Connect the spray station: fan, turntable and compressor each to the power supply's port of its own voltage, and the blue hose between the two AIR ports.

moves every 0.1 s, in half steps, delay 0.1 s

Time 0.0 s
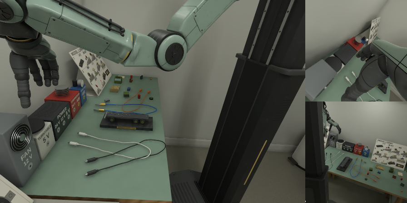C527 R425556360493600498475500597115t519487648i527625649m505626650r484626645e513523373

hold
Rm500498500
Ri497500500m500477498r500488501
Ri495500500m501448482r500451492
Ri494500499m502437455r502431465
Ri495500499m502456451r503443438
Rm502483467r504475447
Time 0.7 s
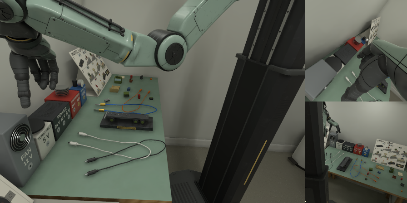C527 R425556360493600498475500597090t519487648i522623649m506570628r483573633e513523373

Rm501496487
Rm500499493r500500492
Ri500501500m500500494
R502514500500500506500t500503501i500498500m500500496
R508536498501502516500t500507501i500494500
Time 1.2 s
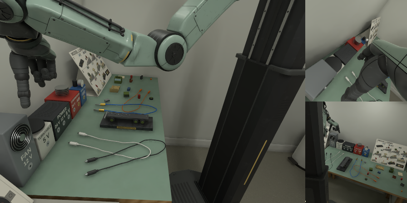C527 R425557360492600498475500597080t520487648i520620650m508553590r487548580e514524373

R518560495501502528500t500510501i500491500
R526578495500500540500t500510500i500491500
R534586495496498544500t500510500i500491500
R544578492492494544500t500510500i500490498
R548572492490492542500t500510500i500490492
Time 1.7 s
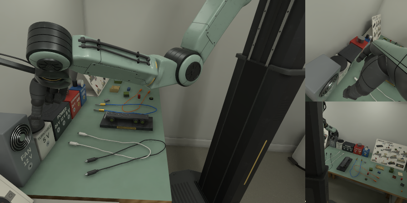C527 R430575358462592496476494597057t520502649i520605650m508553590r487548580e536540381

R558570494488490539500t500510495i501490486
R572568493485486531500t500511488i502491484
R584566492485484523500t501509484i502492489
R594568496488484510500t502507485i502492495
R594568500496484498500t502507492i501492499
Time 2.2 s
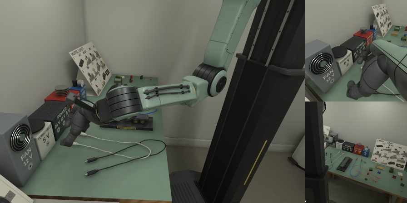C527 R445591356439577482467497594033t521519637i522589632m508553590r487548580e559549394

R586564504503484486500t501509497i500497500
R576560507507486478500t500506500
R564554505509488476500t500503499i501494498m500500498r500501498
R548550506509492480500t500495499i501498500m500500501r500501500
R528544503505494486500t500498499i500499500m500500501r500500501
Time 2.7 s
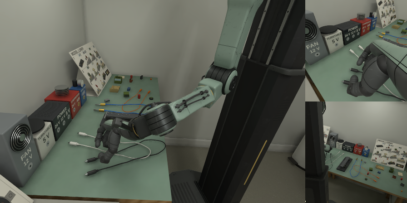C527 R469609356452584476455499589019t522529629i523582630m508553589r487548579e572551406

R510536498504496492500t500503500m500500501
R498530494502498496500
R492524494t500504500
R494514498t501506498i501493498m500500498r500500498
Rt500501500i500501500m500500499r499500500
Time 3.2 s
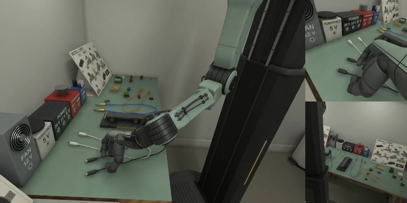C527 R472619356458588478452500588017t522530629i523581630m508552590r487548580e571551405

Ri500502501m500500501r500500501
Rm500500501r500500501
R496502498
R484512493
R471522487
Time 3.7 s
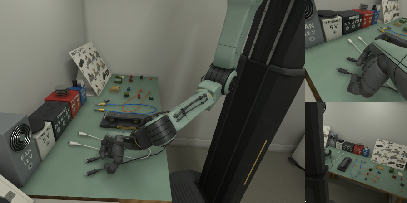C527 R471619356459588478452500588016t522532629i523581631m508552590r487548580e571551404

R467526485
R469522485
R478516491
R486510495
R492506496
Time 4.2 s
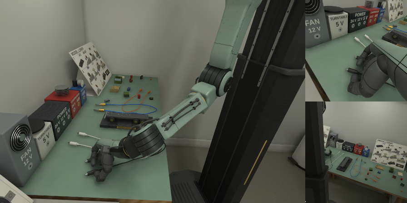C527 R463626352459588478452500588016t522532629i523581631m508552590r487548580e563550397

hold
hold
hold
hold
R500504500
R500508500
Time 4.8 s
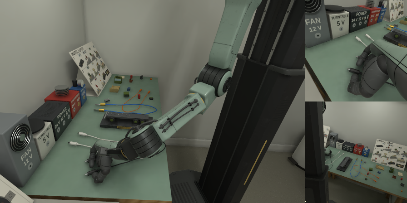C527 R463626352459588478452500588016t522532629i523581631m508552590r487548580e563550397

R500508500
R500508500
R500508500
R500500500
Ri499500500
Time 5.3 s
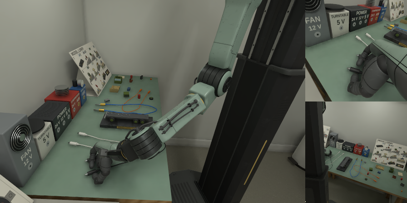C527 R463627352458588477452500588016t522532628i523581630m508552590r487548580e562550396

hold
hold
hold
hold
R500502500t500502500i500498500
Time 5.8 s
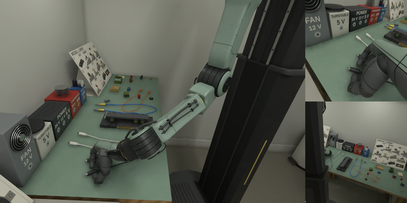C527 R463627352459588478452500588016t522532629i523581630m508552590r487548580e562550396

R500504500t500505500i501495500
hold
Ri501495500
Ri500495500
Rt499502500i500495500
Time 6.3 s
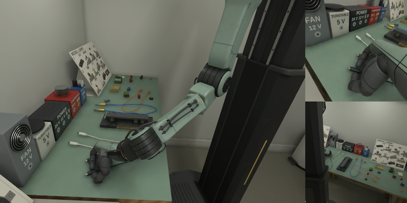C527 R463627352459588477452500588008t523536628i524574631m508552590r487548580e562550396

Rt499502500i500495500
Rt499503500i500495500
Rt499503500i500495500
Rt499503500i500495500
Rt499499500i500500499
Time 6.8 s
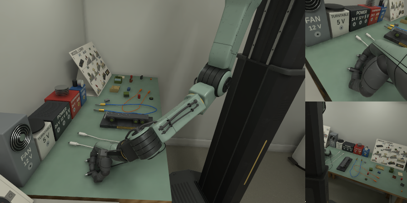C527 R463627352459588478452500588002t523539628i524568631m508552589r487548580e562550396

Rt500501499i501498498m500500499r500500499
Rt500504498i501496497m500500496r500500496
Rt500506498i501494497
Rm500500496r500500496
Rt500506498i501495498m500500496r500500497
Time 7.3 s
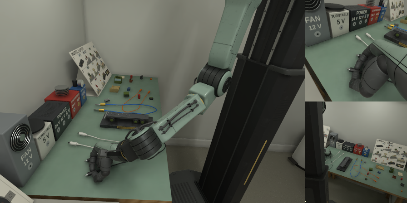C527 R463628352459588478452500588000t523540627i525566629m508552585r487548576e562550396

Rm500500496r500500497
Rt500507498m500500496r500501497
Rm500500496r500501497
hold
R500500502t501508497i501493497m500501497r500501497
